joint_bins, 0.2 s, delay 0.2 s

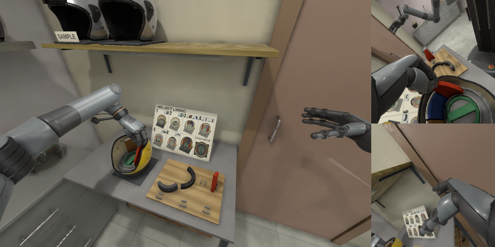R joints -9 38 47 131 89 -63 57, 475 -394 384, 46 86 -23, 89 -45 10, 96, tips 17 -13 122, 29 106 123, 6 107 125, -18 107 121. L joints 75 54 -63 63 130 -92 -88, 612 200 191, -3 -10 -99, 40 91 -11, 0, tips 16 -42 122, 24 -50 124, 6 -55 126, -13 -41 60. Torso joints 584. Base. Camera 137 -3 613, 83 -2 -55, -2 -100 0

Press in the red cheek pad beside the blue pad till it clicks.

128 128 128 128 128 128 128 255 128 128 128 128 128 128 128 128 128 128 128 128 129 133 130 139 130 130 137 93 128 139 129 129 119 128 128 121 129 128 128 130 128 128 128 128
